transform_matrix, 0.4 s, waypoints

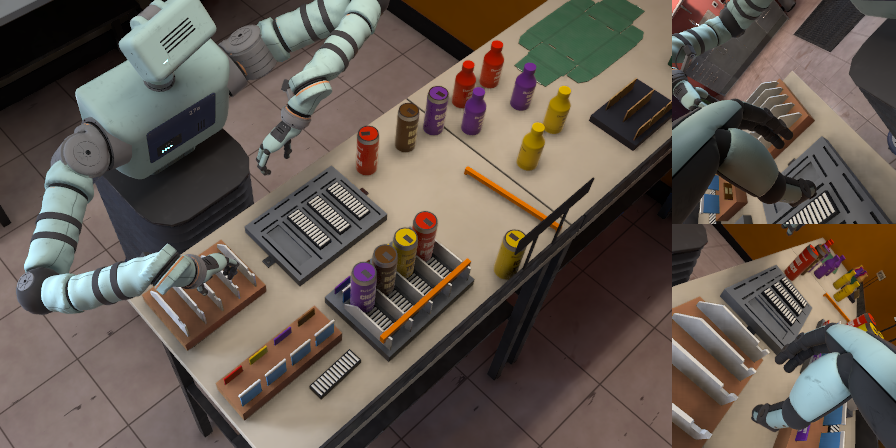R 480 -182 153, 0 0 -100, -1 100 0, 46, tips 13 10 104, 20 68 106, 6 69 105. L 341 97 184, 0 0 -100, -1 100 0, 46, tips 13 -10 105, 20 -69 105, 6 -69 105. Base. Camera 1225 -534 1511, -42 38 -82, 68 74 0
right matrix: -1.000 -0.009 0.000 0.480 -0.009 1.000 0.000 -0.182 0.000 0.000 -1.000 0.153; gripper: 0.046; thumb: 0.013 0.010 0.104; index: 0.020 0.068 0.106; middle: 0.006 0.069 0.105
left matrix: -1.000 -0.013 -0.002 0.341 -0.013 1.000 0.001 0.097 0.002 0.001 -1.000 0.184; gripper: 0.046; thumb: 0.013 -0.010 0.105; index: 0.020 -0.069 0.105; middle: 0.006 -0.069 0.105
base: 0.000 0.000 0.000

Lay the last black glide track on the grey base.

right matrix: -0.998 0.060 -0.001 0.495 0.060 0.998 -0.001 -0.176 0.001 -0.001 -1.000 0.154; gripper: 0.050; thumb: 0.013 0.008 0.104; index: 0.020 0.070 0.106; middle: 0.006 0.071 0.105
left matrix: -1.000 -0.013 -0.002 0.341 -0.013 1.000 -0.001 0.098 0.002 -0.001 -1.000 0.184; gripper: 0.047; thumb: 0.013 -0.009 0.105
